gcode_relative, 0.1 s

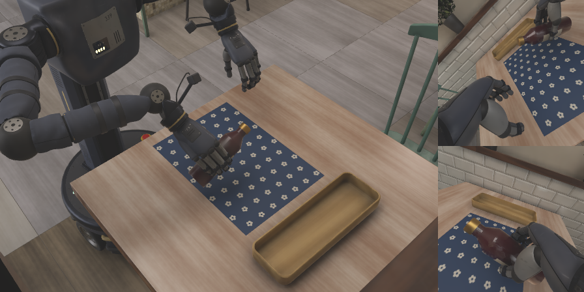R 615 -70 849, 19 34 -92, 97 -21 12, 46, tips 15 16 124, 21 77 125, 4 78 126, -13 79 122, -28 78 109. L 483 164 883, 0 0 -100, -97 22 0, 62, tips 15 -9 125, 21 -85 126, 4 -85 125, -12 -86 122, -27 -88 109. Base. Camera 1168 -640 1730, -48 49 -73, 75 66 -5

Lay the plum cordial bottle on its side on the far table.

T1 G91 G1 X5.9 Y10.8 Z-3.3 A-3.9 B0.9 C0.3 S30.9
T2 G91 G1 X0.0 Y-0.7 Z-0.5 A0.0 B0.0 C0.0 S62.0
